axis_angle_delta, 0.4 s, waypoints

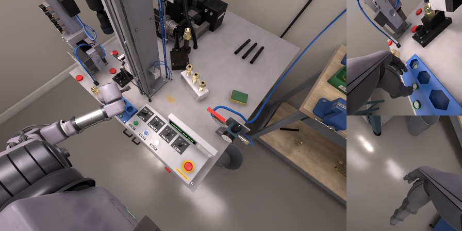R 7 -414 589, -67 -19 -71, 73 -5 -68, 96, tips 15 -12 123, 26 106 124, 5 106 125, -16 106 122, -40 102 103. L 273 521 919, -12 -7 -99, -7 -99 8, 42, tips 16 -18 125, 23 -75 126, 5 -76 125, -11 -40 66, -27 -38 60. Base. Head 40 68. Camera 204 36 1635, 29 24 -93, 64 -77 0

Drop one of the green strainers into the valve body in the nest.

right position: 0.0 0.0 0.0; thumb: 0.0 0.0 0.0; index: 0.0 0.0 0.0; middle: 0.0 0.0 0.0; ring: 0.0 0.0 0.0; little: 0.0 0.0 0.0
left position: -1.1 -1.1 -2.3; rotation: 0.34 -0.46 0.82 14.1; gripper: 4.2; thumb: 0.0 0.0 0.0; index: 0.0 0.0 0.0; middle: 0.0 -0.1 0.0; ring: 0.0 0.0 0.0; little: 0.0 0.0 0.0
head: -0.2 -0.1
